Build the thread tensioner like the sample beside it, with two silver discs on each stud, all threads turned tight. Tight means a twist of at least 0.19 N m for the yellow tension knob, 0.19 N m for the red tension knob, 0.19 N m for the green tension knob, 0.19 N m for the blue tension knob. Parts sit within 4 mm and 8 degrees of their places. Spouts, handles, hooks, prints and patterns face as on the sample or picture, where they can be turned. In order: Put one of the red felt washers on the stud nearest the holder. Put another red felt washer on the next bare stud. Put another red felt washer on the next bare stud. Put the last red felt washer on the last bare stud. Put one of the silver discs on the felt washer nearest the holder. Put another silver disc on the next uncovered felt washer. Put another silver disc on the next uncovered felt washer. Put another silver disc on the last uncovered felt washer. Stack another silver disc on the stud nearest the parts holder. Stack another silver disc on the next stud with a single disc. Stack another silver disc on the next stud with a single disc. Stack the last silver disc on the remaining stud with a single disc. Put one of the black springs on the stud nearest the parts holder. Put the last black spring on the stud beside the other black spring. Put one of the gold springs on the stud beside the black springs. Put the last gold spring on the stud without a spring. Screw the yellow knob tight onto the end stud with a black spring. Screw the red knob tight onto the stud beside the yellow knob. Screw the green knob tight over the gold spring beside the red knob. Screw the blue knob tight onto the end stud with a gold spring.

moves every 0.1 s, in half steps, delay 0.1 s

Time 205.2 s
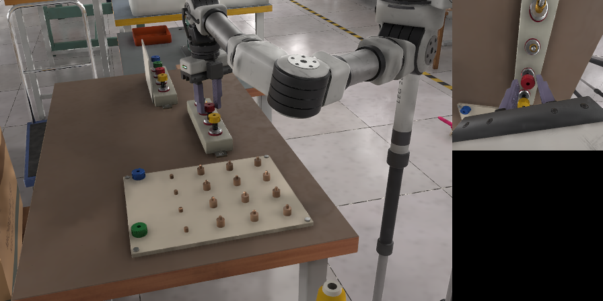C527 R484618529500600499582501557035e526576451

R500500500500412500500
R500500500500390500500
R500500500500386500500
R500500500500384500500
R500500502500384500500
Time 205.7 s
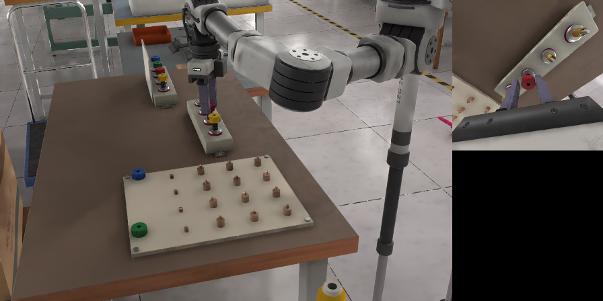C527 R484618529499600499522501598033e527573451

R500500500500386500500
R500500500500386500500e504490497
R500500500500386500500
R500500500500386500500
R500500500500384500500
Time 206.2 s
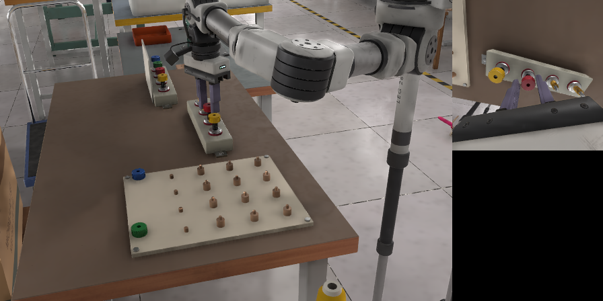C527 R484618529499600499427500568033e527569451

R500500500500384500500
R500500500500386500500
R500500500500386500500
R500500500500386500500
R500500500500386502500
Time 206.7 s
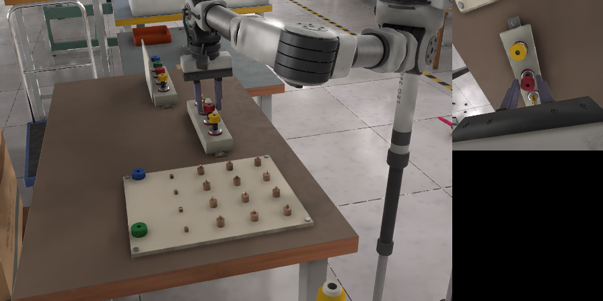C527 R484618529499600499404499470033e529562451

R500500500500386502500
R500500500500384500500
R500500500500384500500e505476505
R500498500500386500500
R500500500500386500500
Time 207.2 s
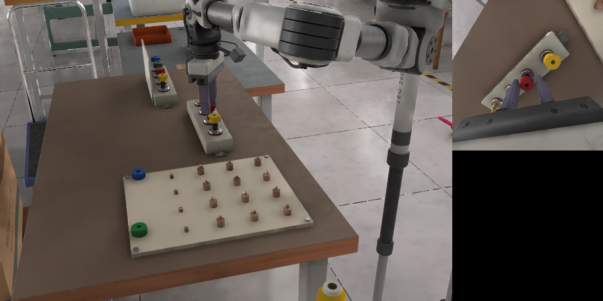C527 R484618529499600499478499402033e530554452

R500500500500386500500e500496502
R500500500500386500500e500506498
R500500500500386500500e500498500
R500498500500384500500e498504500
R500500500500384500500
